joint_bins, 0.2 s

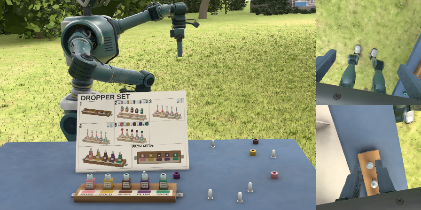R joints 46 75 -73 123 -102 85 -131, 272 -314 96, -26 0 -97, 2 100 0, 26. L joints 108 23 -94 91 -73 92 -112, 461 62 351, 0 0 -100, 0 -100 0, 110. Torso joints 475. Base. Camera 520 -1946 612, -9 96 -25, 100 8 -4

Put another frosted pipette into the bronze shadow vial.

128 128 128 128 128 128 128 59 128 128 128 128 128 128 128 255 128 128 128 128
